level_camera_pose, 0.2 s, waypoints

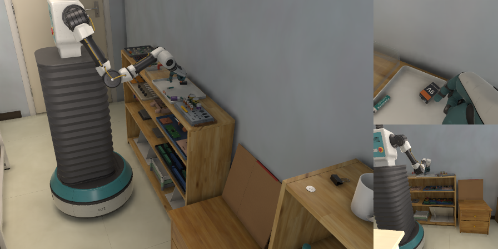R -40 804 1916, -18 91 37, 90 1 43, 34, tips 15 13 125, 15 80 126, 7 43 74, -10 41 66, -21 39 60. Base. Camera 1723, 1 50 86, 100 -3 0
R490701729482591537590501543034t500500500i500500500m500500500r500500500l500500500 B500500500

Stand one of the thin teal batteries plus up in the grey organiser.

R492700731493594534598501518034
